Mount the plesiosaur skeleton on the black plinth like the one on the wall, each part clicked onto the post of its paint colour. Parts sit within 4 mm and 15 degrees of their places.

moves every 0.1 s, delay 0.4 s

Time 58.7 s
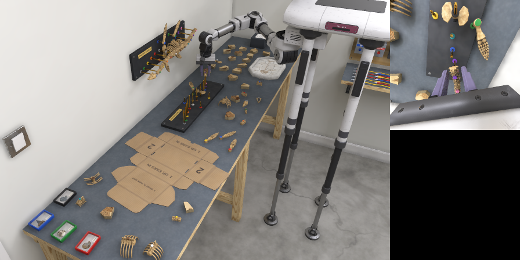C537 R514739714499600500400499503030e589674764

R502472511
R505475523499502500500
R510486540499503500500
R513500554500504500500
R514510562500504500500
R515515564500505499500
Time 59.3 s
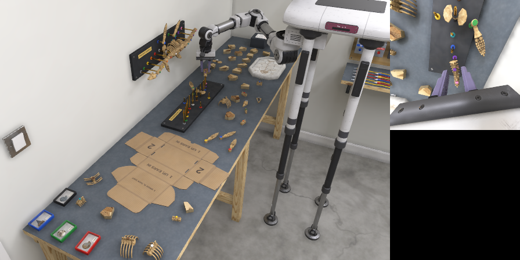C537 R515731716500600500400500503030e591670764

R515517564500505499500
R515518563501505500500
R514519563501504500500
R514520563501504500500
R514521563500504500500
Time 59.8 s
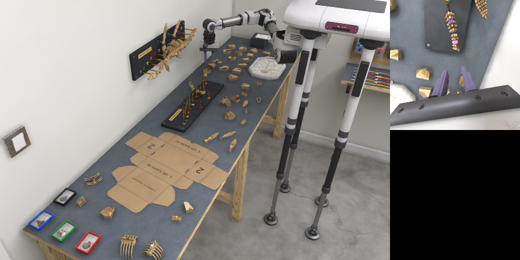C537 R521731743500600499400500510030e608672769

R514520563500505500500
R515520563501505500500
R514519562501504500500
R514520559501504500500
R512517552501504500500
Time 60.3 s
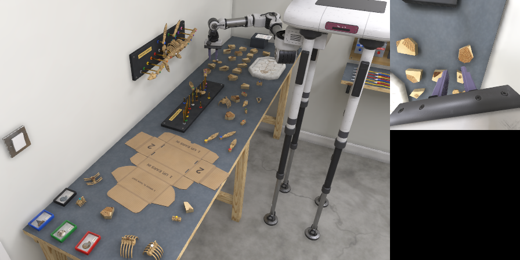C537 R529740772500600499401500517030e619679772

R508512537501503500500
R504507522
R501503509
hold
hold
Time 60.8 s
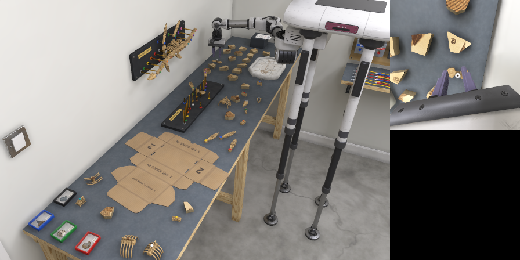C537 R538751805500600499403500525030e621686772

R499504500
R499510500
R500515500
R500516500
R500514501
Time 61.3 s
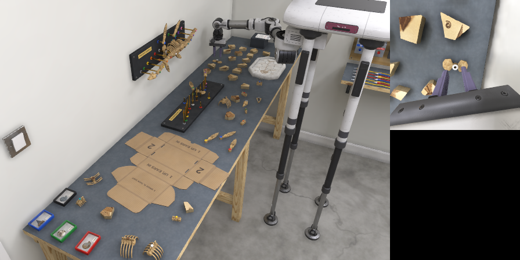C537 R539753811500600500404500526030e620687772

R500511500
R500507500
R500504500
R500502500
hold
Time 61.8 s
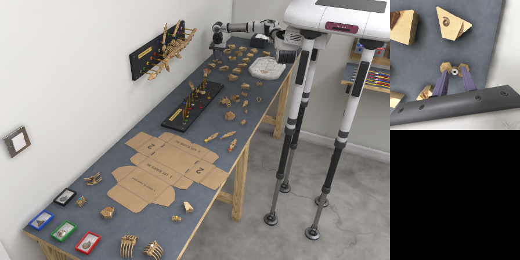C537 R539760812500600500404500526030e619690772

R500500500500501500470
hold
hold
hold
hold
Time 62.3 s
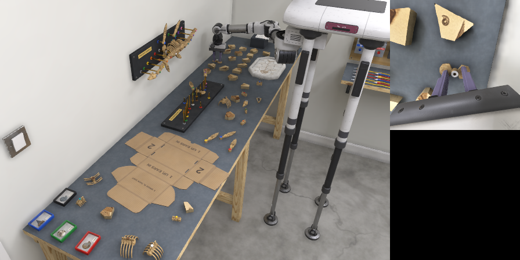C537 R539762811500600500404500526030e619691772

hold
R500498500
R500490500
R500481500
R500476500
R500477500
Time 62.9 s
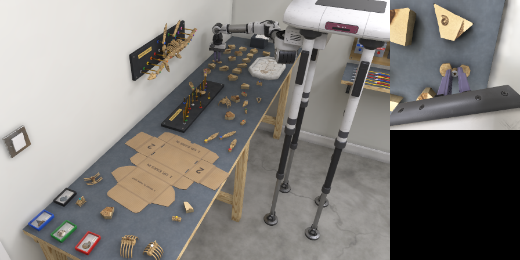C537 R539762811500600500404500527015e619691772

R500486500
R500495500
hold
hold
R500491499
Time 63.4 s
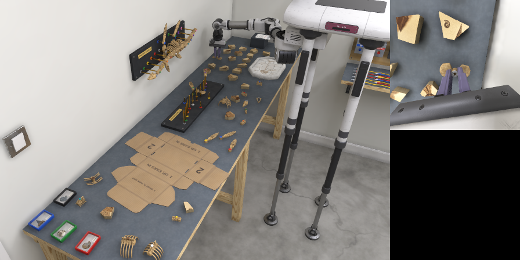C537 R539753811500600500404500527015e620687772

R500481497
R499470488500499500500
R497466475
R494469457
R492477443499499500500
